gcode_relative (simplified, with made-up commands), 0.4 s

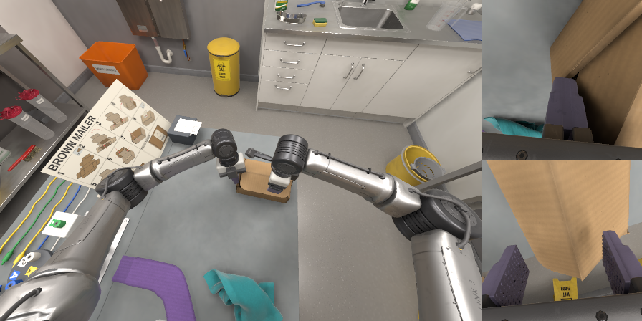R 465 -56 180, 8 1 -100, 99 -8 8, 76. L 468 86 103, -21 -24 -95, 37 -92 15, 0. Base. Camera 225 14 693, 48 10 -87, 21 -98 0

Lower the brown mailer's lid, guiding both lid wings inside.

T1 G91 G1 X2.1 Y17.3 Z-39.2 A-0.6 B-0.7 C3.0 S76.0
T2 G91 G1 X0.0 Y0.0 Z0.0 A0.0 B0.0 C0.0 S0.3
